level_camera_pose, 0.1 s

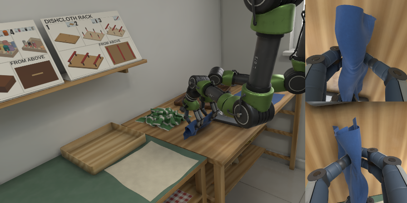R 242 561 1171, 9 99 -9, 69 -12 -71, 5, tips 0 -13 145, 12 9 146, -12 10 147. L 145 561 1093, 8 99 -9, -69 12 72, 16, tips 0 16 145, 12 -15 147, -12 -18 147. Base. Camera 635, -4 35 94, 99 12 0
R561640543509599491569488429005t500500500i500500500m500500500 L536640523508599491431512572016t500500500i500500500m500500500 B500500500

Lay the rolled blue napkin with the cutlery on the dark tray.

R560638543511599489569484429000t500513494i500490496m500489495 L536638523512599488432517571001t500487495i500511497m500512496
